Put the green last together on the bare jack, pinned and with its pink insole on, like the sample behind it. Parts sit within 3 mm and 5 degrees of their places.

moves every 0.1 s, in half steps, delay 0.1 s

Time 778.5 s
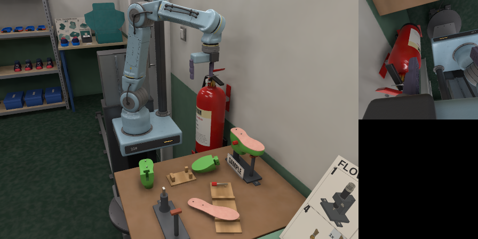C528 R529590514499600500407499463072e459534556

hold
R500494500
R500482500e500482500
R500466500e500464500
R500452500e500456500
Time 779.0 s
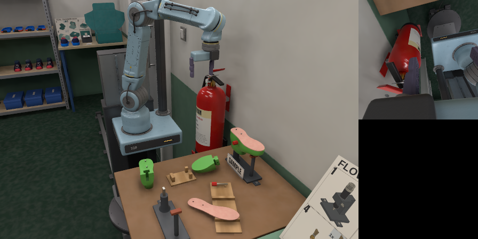C528 R529587514499600500407499463072e459533556

R500452500e500458500
R500454500e500458500
R500456500e500458500
R500466500e500458500
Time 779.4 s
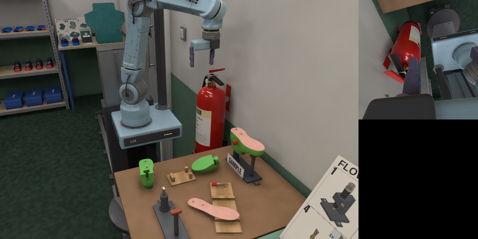C528 R529577514499600500407499463072e459523556

R500482500e500468500
hold
hold
hold
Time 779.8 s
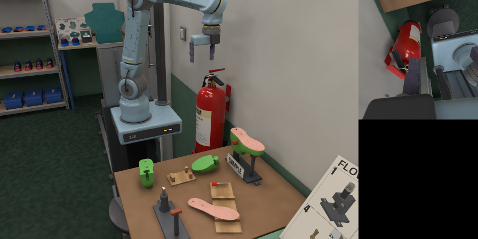C528 R529573514499600500407499463072e459517556

hold
R485522485
R467548469500502500500
R453562456
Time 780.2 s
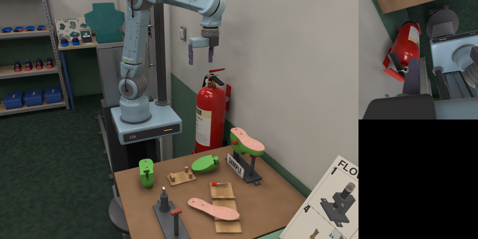C528 R527577512499600500407499463072e459517555

R446570451500502500500
R445574449500502500500
R445574449498504500500
R444574451
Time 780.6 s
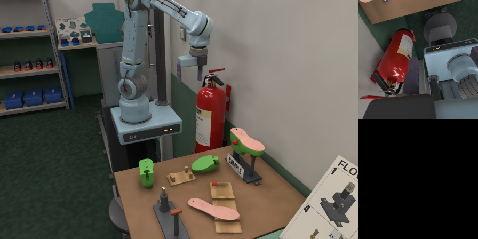C528 R515592501499600500406499465072e457517554

R444574451500502500500
R445574449500502500500
R445574449
R444576451500504500500
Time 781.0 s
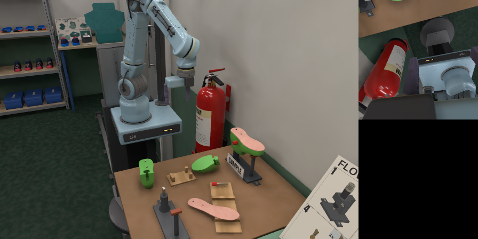C528 R503609490500600500406500466072e460518549

R446574451
R445574449498502500500
R445572449498502500500
R443576448
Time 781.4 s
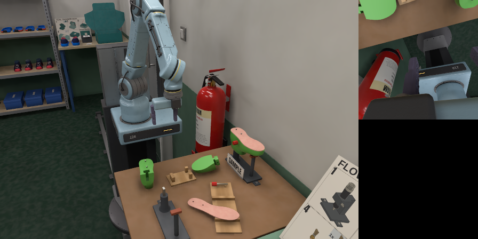C528 R491625480500600500405500468072e465521539

R445576449500504500500
R446574451
R448570453498502502500
R457558459
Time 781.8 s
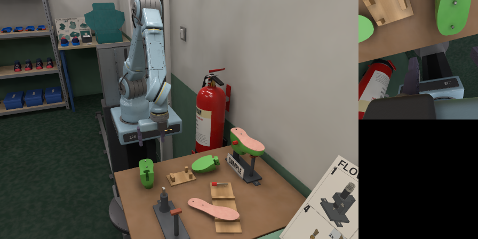C528 R479642469500600501405500470072e469528523

R467542469498502500500
R481522484
hold
hold
